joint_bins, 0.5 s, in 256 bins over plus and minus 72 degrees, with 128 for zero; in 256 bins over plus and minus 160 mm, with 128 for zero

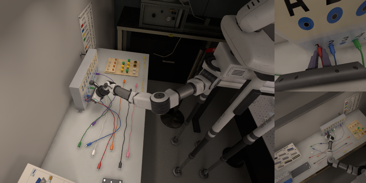R joints -43 90 110 81 129 40 -63, 972 37 872, 70 -1 -71, -2 -100 -1, 15. Torso joints 689. Base. Camera 645 718 1760, 0 -67 -74, -99 -9 9

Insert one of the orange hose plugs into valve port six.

127 129 127 131 128 129 127 68 128 128 128 128
